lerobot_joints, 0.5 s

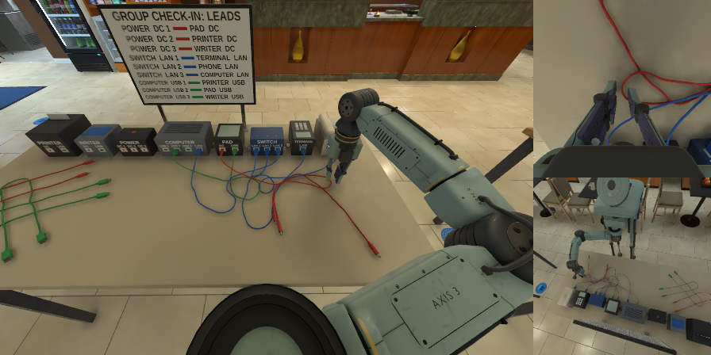R joints 75 96 -80 99 97 -99 -151, 688 -225 838, 0 -1 -100, 8 100 -1, 19. Torso joints 564. Base. Head 0 46. Camera 237 0 1295, 70 0 -72, 0 -100 0
{"j1.pos": 75.4, "j2.pos": 95.6, "j3.pos": -80.0, "j4.pos": 98.6, "j5.pos": 96.7, "j6.pos": -99.1, "j7.pos": -151.2, "grip.pos": 15, "t1.pos": 564.0, "forward.pos": 0.0, "left.pos": 0.0, "turn_left.pos": 0.0, "pan.pos": -0.1, "tilt.pos": 45.9}

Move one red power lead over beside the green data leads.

{"j1.pos": 75.6, "j2.pos": 94.9, "j3.pos": -82.3, "j4.pos": 99.3, "j5.pos": 95.7, "j6.pos": -96.9, "j7.pos": -150.6, "grip.pos": 15, "t1.pos": 563.7, "forward.pos": 0.2, "left.pos": 0.0, "turn_left.pos": 0.0, "pan.pos": 0.0, "tilt.pos": 45.9}
